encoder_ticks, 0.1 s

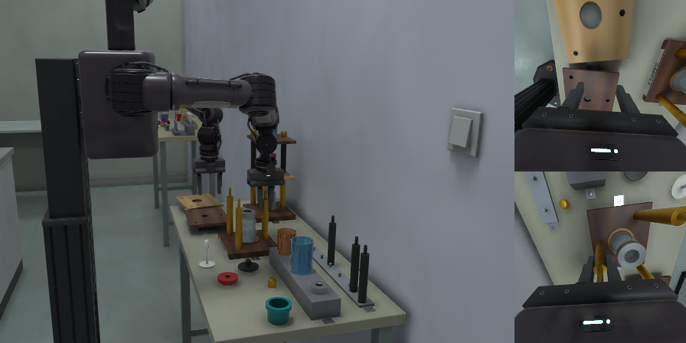R joints 89 -1 -109 73 -71 4 76, 473 57 132, 0 0 -100, -100 2 0, 20. L joints 96 79 -124 119 -65 -12 38, 342 347 112, 0 0 -100, 100 1 0, 61. Torso joints 760. Base. Camera 56 -1367 602, 26 94 -23, 97 -26 1
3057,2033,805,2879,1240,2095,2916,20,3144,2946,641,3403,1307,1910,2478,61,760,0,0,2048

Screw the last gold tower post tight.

3057,2033,803,2879,1242,2095,3252,14,3144,2945,640,3402,1309,1910,2478,61,761,0,0,2048
